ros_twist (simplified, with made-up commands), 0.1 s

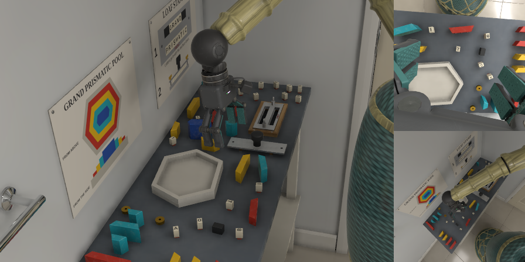R 475 181 1092, -16 -4 -99, -21 98 0, 112. Base. Camera -259 1017 1791, 60 -60 -52, -73 -68 -5

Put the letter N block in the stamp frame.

twist: {linear: {x: 0.164, y: -0.244, z: 0.001}, angular: {x: 0.00, y: 0.00, z: 0.00}}
gripper: {position: 0.112}
cmd_vel: {linear: {x: 0.000, y: 0.000}, angular: {z: 0.00}}
